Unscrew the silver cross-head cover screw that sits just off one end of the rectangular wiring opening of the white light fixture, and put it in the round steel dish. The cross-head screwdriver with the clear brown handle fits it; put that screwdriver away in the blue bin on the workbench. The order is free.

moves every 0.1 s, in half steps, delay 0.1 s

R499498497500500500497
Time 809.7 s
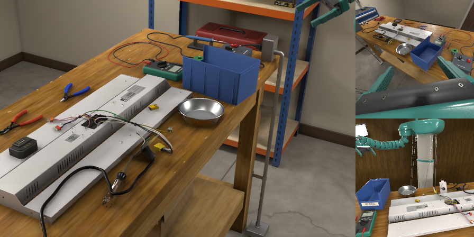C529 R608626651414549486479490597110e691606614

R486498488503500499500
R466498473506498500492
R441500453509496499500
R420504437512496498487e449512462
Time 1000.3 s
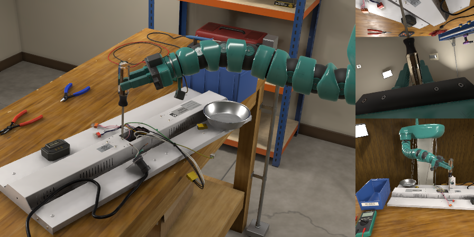C529 R466645555407528476526502403025e579633555

R510510496506482502500
R506508496
R503508497
hold
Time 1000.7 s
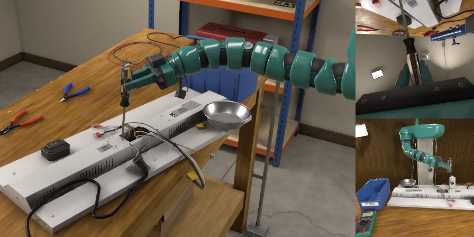C529 R468646555409526467535505406025e579631559

hold
hold
R506506502
R509502504
R507496503
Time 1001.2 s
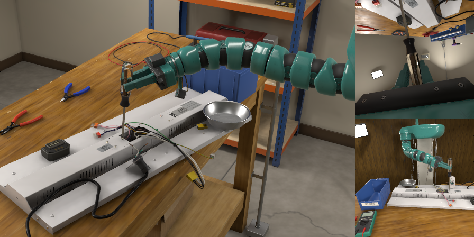C529 R468646555409526467535505407025e579631559

R502488501501502496500
R489488500499516493500
R481494499496532490500
R479496498496542490500
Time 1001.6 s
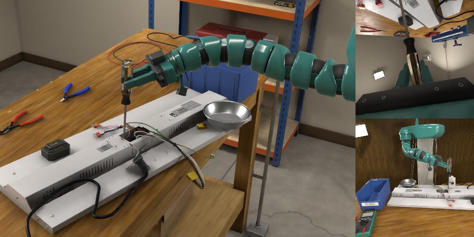C529 R468645556409529471531504405025e579631558

R484496502497546492500
R488496504498548495500
R491500505500552496500
R496498505501558498500e478512400
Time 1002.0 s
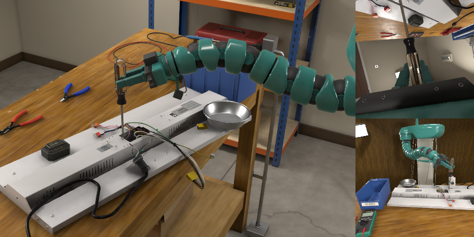C529 R464644556406535499501500400025e576636544

R503498503500562500500
R511496500500562504500e477496398
R516496498503560508500e478490400
R519496497503558510500e478472405
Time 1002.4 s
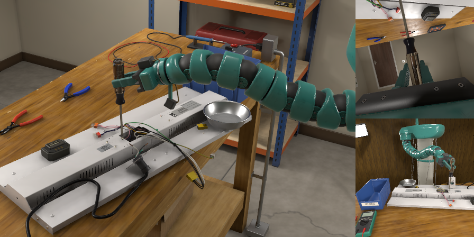C529 R464644558414536537460500408025e571636524

R522496498502552512500e477460417
R524496495501542513500
R520496497501526509500
hold
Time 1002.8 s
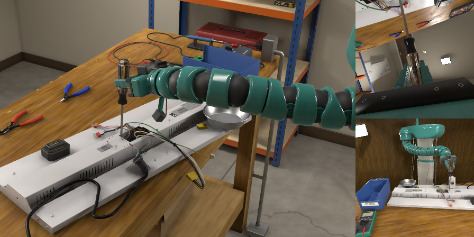C529 R467644558430528566430496428025e567630507

hold
hold
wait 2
R503498497
R501498496
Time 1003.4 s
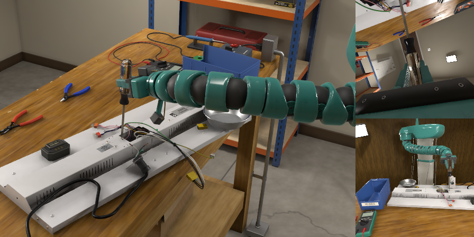C529 R468644557433528569427495431025e566628505

hold
hold
hold
R504500500
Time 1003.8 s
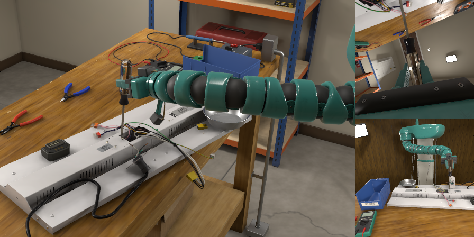C529 R468644557433528569427495431025e566627505

R504504500
R503510499
R503512499
R501510498499496497500
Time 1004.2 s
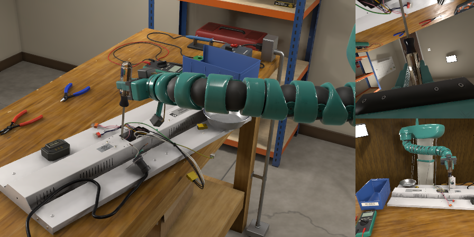C529 R468646557433527569427495431025e566628505

R496510499500488496500
R492510499499480491500
R490510503499476491500
R490510504497474490500e511518537
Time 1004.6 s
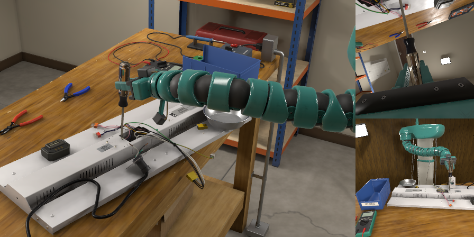C529 R466646557427529562435497424025e568632508

R490510503499474491500
R494510500501474492500
R496510500501474492500
R495510502500474494500
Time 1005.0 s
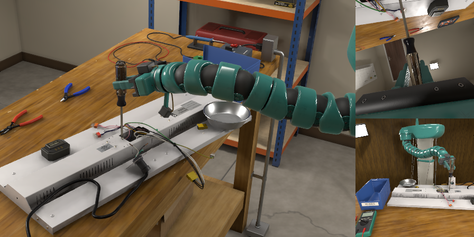C529 R464646557418534547450499414025e570636516

R495508502502476494500
R497508501501478496500
R500508500501478496500
R500508500501480498500
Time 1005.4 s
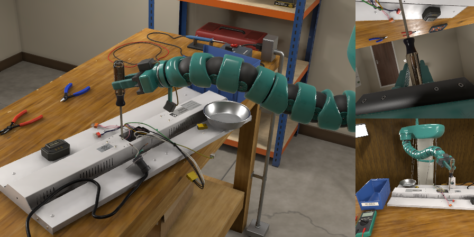C529 R463646557413536533465500406025e572637525

R500510500501482498500
R500510500501482498500
R501510498501482498500
R501510498501482496500
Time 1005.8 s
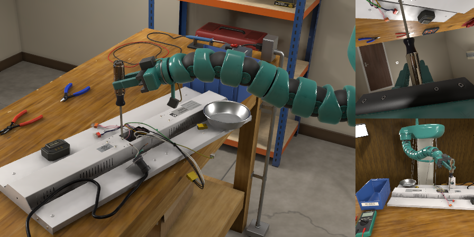C529 R463646557409536521477499403025e574637533

R501510498501482498500
R503510499503482499500
R503508497503482499500
R503508497503482499500
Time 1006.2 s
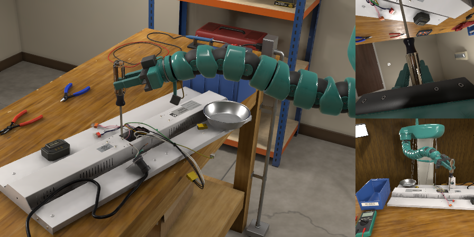C529 R463646557407535509490499401025e576635540

R503510497503482499500
R506510496503480499500
R508510497503480499500
R508510497503482499500
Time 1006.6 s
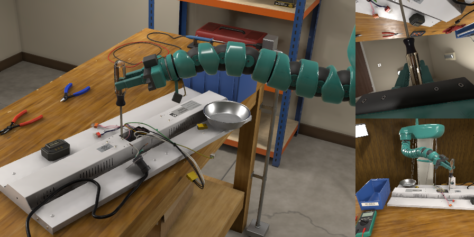C529 R464645556405533497503500400025e579632548

R508510497503480499500
R509510495503478499500
R511510494504478500500
R512510492506476502500
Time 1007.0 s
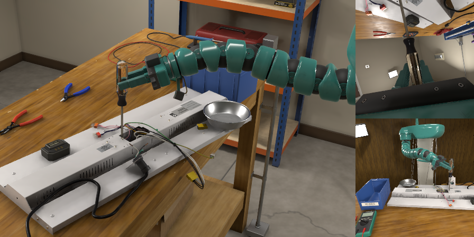C529 R465645556406530484517500401025e579632553

R514510493506474502500
R513512494506476502500
R510510496506482502500
hold
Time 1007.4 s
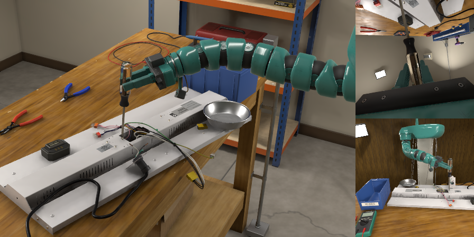C529 R467645555409526469533504406025e579632558

hold
hold
R506506500
R507504503
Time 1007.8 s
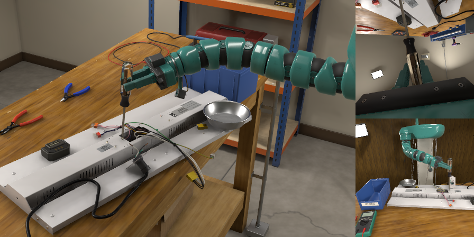C529 R468645555409526467535505407025e579630559

R507496503
R504490501501502496500
R491488501499516493500
R479492498496532490500
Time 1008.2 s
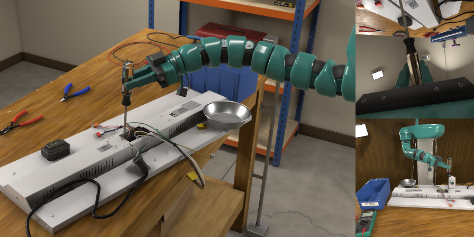C529 R468645556409528469534505406025e580631559

R477494497496542490500
R484498502497546490500
R488498504499548493500
R491500505498552495500
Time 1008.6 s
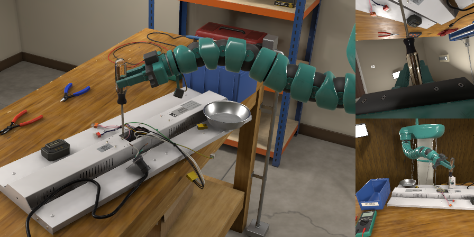C529 R464644556406535495505500400025e577634548

R498498506501558498500e479512403
R503498503502562501500
R509496499502562505500e477496398
R516496498501560507500e480488401
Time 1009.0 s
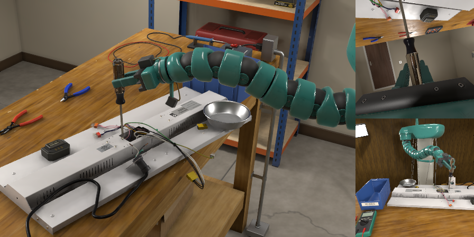C529 R463645557413536532465500406025e573636529

R520496497502558512500e476476404
R524496499502552512500
R524496495502542512500
R519496495501526509500
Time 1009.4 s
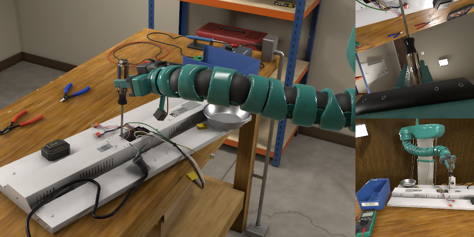C529 R466644558429530564433497426025e568632510

hold
hold
R503498499
hold
hold
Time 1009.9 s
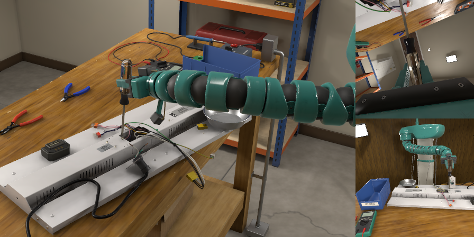C529 R468644557433528569427495431025e566628505

R503502499
R503506499
R503510497
R503512499
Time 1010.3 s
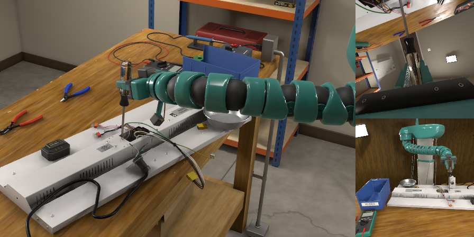C529 R468645557433528569427495431025e566628505

R500510500499494497500
R495510502499486493500
R491510501499478491500
R490510503499474491500
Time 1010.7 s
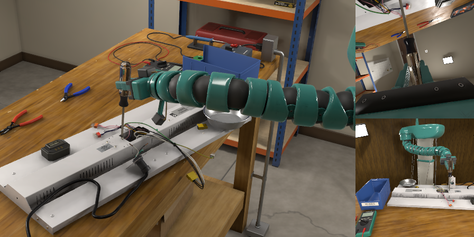C529 R467646557429529564432497427025e567631507

R491510501501474492500
R490510503501474492500
R491510501501474492500
R493510501500474494500
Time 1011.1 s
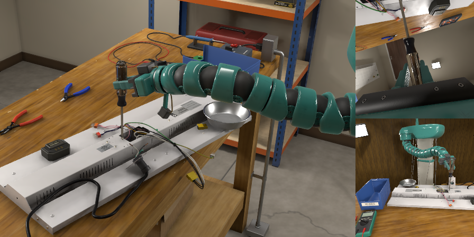C529 R465646557420533550447499415025e569635514

R495510502502474494500
R497508503501476496500
R499508502501478496500
R500508500501480496500
